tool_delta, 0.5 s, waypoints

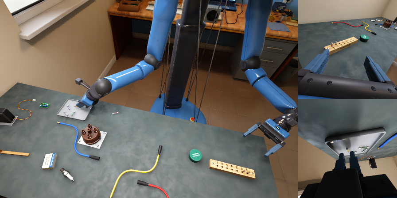R -345 669 541, -70 71 13, -18 0 -98, 16. L 485 633 305, -81 34 -47, -50 0 86, 94. Base. Camera 708, 2 75 66, 100 -3 0

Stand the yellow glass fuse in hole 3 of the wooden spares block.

R501501521500500500500 L500500500 B500500500
